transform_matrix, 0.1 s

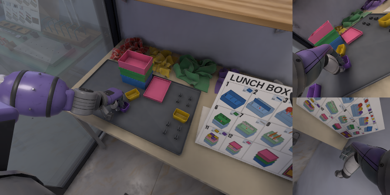R 261 -272 281, -79 -26 -55, 60 -48 -64, 46, tips 15 16 124, 21 78 125, 4 78 125, -12 79 122. L 389 276 37, 7 0 -100, -100 3 -7, 0, tips 15 -40 124, 23 -52 125, 6 -54 125, -10 -40 59. Base. Head 24 54. Camera 136 30 566, 54 24 -81, 41 -91 0
right matrix: 0.101 0.602 -0.792 0.261 0.841 -0.477 -0.255 -0.272 -0.532 -0.640 -0.554 0.281; gripper: 0.046; thumb: 0.015 0.016 0.124; index: 0.021 0.078 0.125; middle: 0.004 0.078 0.125; ring: -0.012 0.079 0.122
left matrix: -0.032 -0.997 0.066 0.389 -0.999 0.032 -0.002 0.276 -0.001 -0.066 -0.998 0.037; gripper: 0.000; thumb: 0.015 -0.040 0.124; index: 0.023 -0.052 0.125; middle: 0.006 -0.054 0.125; ring: -0.010 -0.040 0.059
base: 0.000 0.000 0.000
head: 0.419 0.943

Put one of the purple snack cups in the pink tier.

right matrix: 0.101 0.602 -0.792 0.261 0.841 -0.477 -0.255 -0.273 -0.532 -0.640 -0.554 0.281; thumb: 0.015 0.017 0.124
left matrix: -0.032 -0.997 0.068 0.390 -0.999 0.032 -0.001 0.276 -0.001 -0.068 -0.998 0.063; thumb: 0.017 -0.056 0.117; index: 0.021 -0.043 0.122; middle: 0.005 -0.047 0.121; ring: -0.010 -0.041 0.057
head: 0.419 0.942
